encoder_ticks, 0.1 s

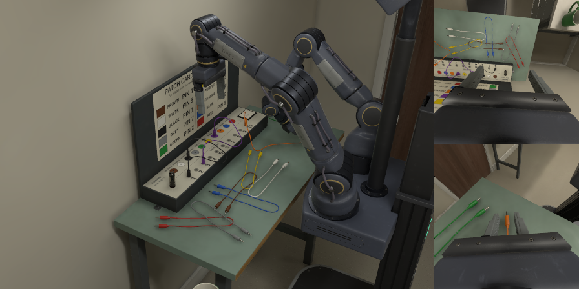R joints -12 53 -22 103 -33 72 -14, 324 -311 49, -61 -46 -65, -61 79 0, 32. L joints 15 17 34 63 -29 111 10, 434 281 434, -7 -1 -100, 1 100 -1, 100. Torso joints 518. Base. Camera -248 1397 1110, 43 -73 -53, -86 -51 0
1916,2655,1803,3221,1676,2864,1888,32,2220,2237,2436,2767,1723,3310,2164,100,518,0,0,2048

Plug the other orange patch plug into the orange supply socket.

1921,2670,1804,3216,1676,2854,1891,24,2220,2237,2436,2767,1722,3310,2164,100,518,0,0,2048
